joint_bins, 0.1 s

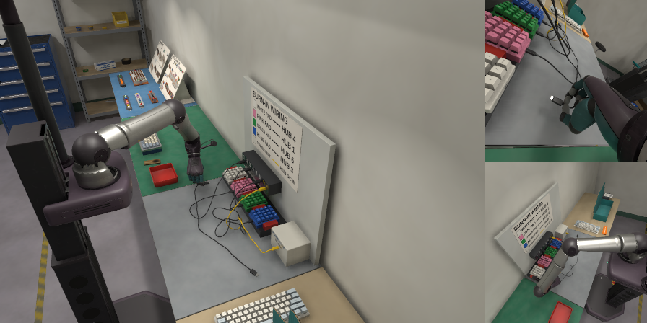R joints -29 89 29 55 127 -87 -4, 473 260 837, 6 -11 -99, -29 -95 9, 0, tips 18 38 107, 19 52 109, 6 46 62, -10 43 55, -22 42 50. Torso joints 856. Base. Camera 150 -1076 1838, 31 78 -54, 92 -38 -2

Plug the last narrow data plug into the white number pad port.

128 128 128 128 128 128 128 0 128 128 128 128 128 128 128 128 128 128 128 128 128 128 128 128 128 128 128
